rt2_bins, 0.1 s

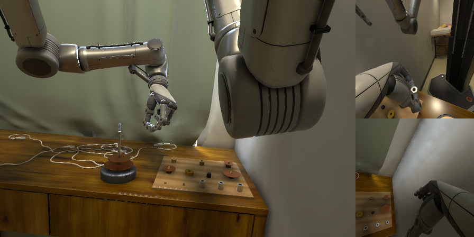R 562 13 370, 0 0 -100, 100 0 0, 104, tips 9 -10 133, 25 112 135, 7 113 135, -11 113 131. L 436 236 167, -36 1 -93, 10 99 -3, 4, tips 17 -36 122, 19 -64 123, 7 -49 68, -11 -47 60. Camera 26 -244 323, 72 67 -18, 68 -73 7

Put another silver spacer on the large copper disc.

0 128 128 128 128 128 128 0 128 128 128 128 128 128 128 128 128 128 128 128 122 140 137 129 129 140 255 128 128 128 128 128 128 128 128 128 128 128 128
